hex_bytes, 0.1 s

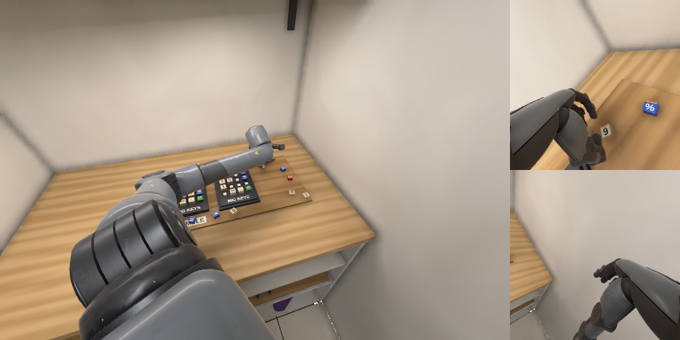R 339 199 133, 0 100 0, 77 0 64, 96, tips 17 -13 122, 29 106 123, 6 107 125, -18 107 121. L 26 561 681, -1 100 0, -2 0 -100, 15, tips 17 -24 108, 26 -68 109, 6 -43 75, -13 -40 67. Base. Head 50 42. Camera 608, 0 67 75, 100 0 0

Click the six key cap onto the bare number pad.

8008008008008008000008008008008008008008008008008008008008077FF82C800800800D88800800800800800800800800800800800800800800800800800
